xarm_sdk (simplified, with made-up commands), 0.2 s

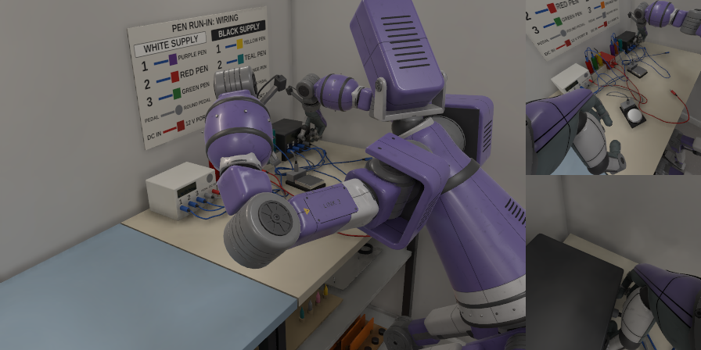R 658 -431 840, 16 35 -92, -16 -91 -37, 24, tips 14 20 108, 16 74 108, 7 43 69, -10 42 61. L 329 232 1052, -39 -19 -90, -82 52 25, 15, tips 17 -26 107, 17 -68 108, 6 -44 74, -10 -40 66. Base. Camera -253 1016 1456, 56 -73 -40, -80 -60 -5
right.set_servo_cartesian([657.7, -430.6, 840.1, -157.9, -5.1, -11.9])
right.set_gripper_position(211)
right.move_thumb(13.9, 19.8, 107.5)
right.move_index(16.4, 74.0, 107.8)
right.move_middle(6.6, 43.2, 68.8)
right.move_ring(-10.1, 42.0, 60.7)
left.set_servo_cartesian([328.9, 232.0, 1051.8, 164.7, -21.0, -117.1])
left.set_gripper_position(136)
left.move_thumb(17.1, -25.6, 106.6)
left.move_index(17.1, -68.3, 107.7)
left.move_middle(6.4, -43.7, 74.0)
left.move_ring(-9.8, -40.1, 65.9)
base.move(0.0, 0.0, 0.0)

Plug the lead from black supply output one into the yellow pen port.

right.set_servo_cartesian([637.6, -440.8, 858.6, -163.3, -6.8, -14.9])
right.set_gripper_position(383)
right.move_thumb(13.9, 5.8, 122.6)
right.move_index(14.4, 90.0, 125.8)
right.move_middle(6.6, 43.2, 73.8)
right.move_ring(-10.0, 40.8, 64.3)
left.set_servo_cartesian([328.5, 231.8, 1052.1, 164.8, -21.0, -117.1])
left.set_gripper_position(135)
left.move_thumb(17.2, -25.5, 106.8)
left.move_index(17.3, -67.8, 108.1)
left.move_middle(6.4, -43.7, 74.1)
left.move_ring(-9.8, -40.0, 66.1)
